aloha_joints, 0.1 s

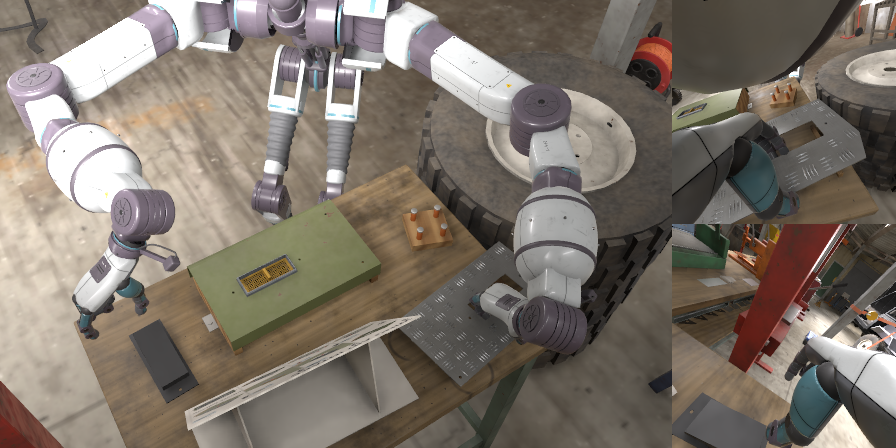R joints 125 32 -86 87 53 -100 94, 896 -161 147, 2 -2 -100, 72 -69 2, 49, tips 22 11 153, 22 105 155, 9 54 93. L joints 129 55 -106 56 120 -112 -122, 711 581 60, -13 17 -98, 63 78 5, 59, tips 22 -18 153, 33 -99 155, 9 -97 154. Torso joints 349. Base. Camera 1430 373 1255, -60 -12 -79, -19 98 0
[2.258, 0.959, -1.857, 0.975, 2.099, -1.960, -2.131, 0.50, 0.022, -0.018, 0.153, 0.033, -0.099, 0.155, 0.009, -0.097, 0.154, 2.183, 0.553, -1.492, 1.513, 0.928, -1.749, 1.634, 0.41, 0.022, 0.011, 0.153, 0.022, 0.105, 0.155, 0.009, 0.054, 0.093, 0.349, 0.000, 0.000, 0.000]

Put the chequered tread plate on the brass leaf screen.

[2.312, 1.046, -1.876, 1.103, 2.148, -1.938, -2.008, 0.37, 0.024, -0.050, 0.147, 0.032, -0.082, 0.152, 0.008, -0.083, 0.151, 2.184, 0.555, -1.492, 1.516, 0.928, -1.750, 1.635, 0.41, 0.022, 0.010, 0.153, 0.022, 0.106, 0.155, 0.008, 0.054, 0.093, 0.349, 0.000, 0.000, 0.000]
